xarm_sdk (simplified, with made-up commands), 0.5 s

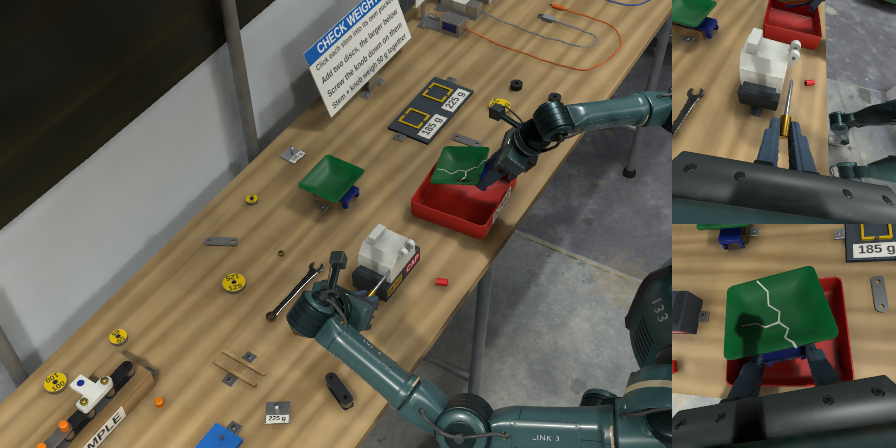R 517 -294 91, 56 6 -83, 11 -99 0, 49. L 603 109 106, -12 -76 -64, -99 15 0, 12. Base. Camera 148 1003 1395, 33 -59 -73, -90 -44 -6
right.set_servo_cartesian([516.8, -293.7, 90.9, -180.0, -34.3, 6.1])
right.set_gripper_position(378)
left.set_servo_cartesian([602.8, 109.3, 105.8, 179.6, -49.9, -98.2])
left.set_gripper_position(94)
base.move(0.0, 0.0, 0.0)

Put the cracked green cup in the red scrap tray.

right.set_servo_cartesian([517.9, -295.9, 50.4, -180.0, -34.3, 6.6])
right.set_gripper_position(301)
left.set_servo_cartesian([602.7, 109.3, 106.0, 179.6, -50.0, -98.2])
left.set_gripper_position(0)
base.move(-0.1, -0.2, 0.0)
